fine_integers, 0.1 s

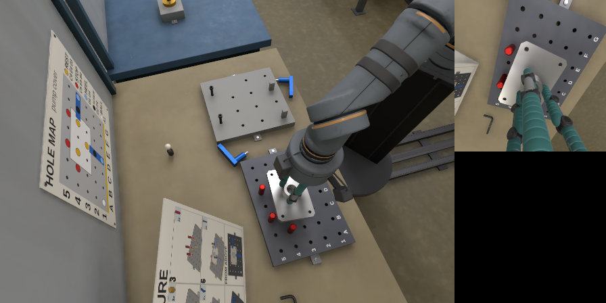R 660 -98 969, 6 -3 -100, -89 -45 -5, 38. Base. Camera 923 -52 1606, -34 -33 -88, -64 77 -4
66039,-9762,96930,-26617,16472,-1103,3803,0,0,0

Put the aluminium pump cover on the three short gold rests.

66139,-9759,96929,-26868,16142,-988,57,16,-14,0
